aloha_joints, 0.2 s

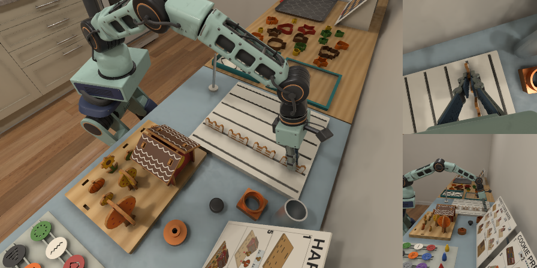R joints 30 58 20 59 -23 47 14, 728 -260 48, 31 -12 -94, -38 -92 0, 6. Torso joints 335. Base. Camera 512 -628 609, -12 60 -79, 98 21 0
[0.518, 1.012, 0.345, 1.024, -0.402, 0.817, 0.242, 0.05, 0.335, 0.000, 0.000, 0.000]

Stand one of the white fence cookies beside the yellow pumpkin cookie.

[0.519, 1.000, 0.347, 1.022, -0.398, 0.830, 0.239, 0.05, 0.335, 0.000, 0.000, 0.000]
